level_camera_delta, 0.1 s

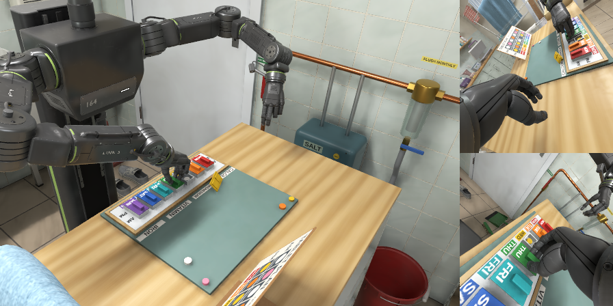R -122 651 811, 2 100 1, 53 -2 85, 12, tips 13 27 104, 19 52 105, 5 51 105, -8 36 47, -18 35 43. L 144 569 1022, 0 100 -1, 12 1 99, 23, tips 12 -21 105, 20 -57 106, 6 -57 106, -8 -34 55, -19 -34 49. Base. Camera 699, 3 57 82, 100 -5 0

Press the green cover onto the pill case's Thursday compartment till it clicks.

R499506500500500500502t499498500i500499500m500500500r500499501l500500500 L500500500500500500501t500500500i500500500m500501500r500500500l501500500 B500500500
